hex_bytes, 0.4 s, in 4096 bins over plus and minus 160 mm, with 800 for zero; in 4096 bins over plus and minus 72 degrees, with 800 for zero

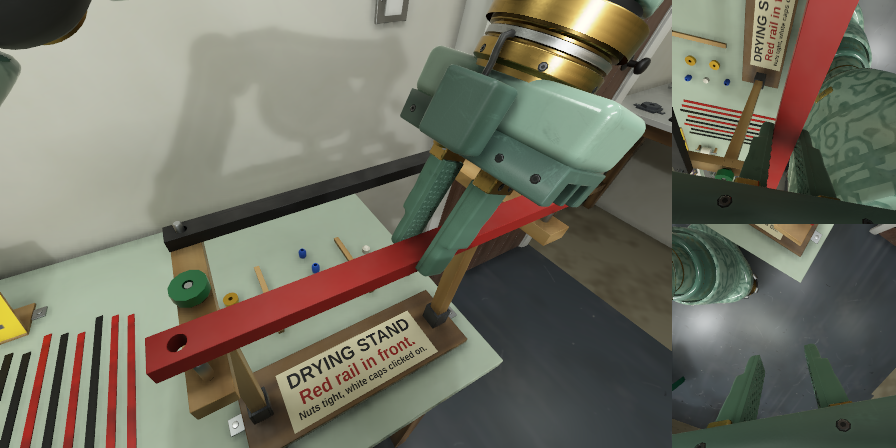R 309 177 149, 1 100 -1, 36 0 93, 40. L 64 166 151, -33 93 -17, 45 -1 -89, 21. Base. Head 2 44. Camera 1339, 0 69 72, 100 0 0

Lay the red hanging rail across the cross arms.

800800800800800800A3C84580884E8047F57FFFFE800800800800800
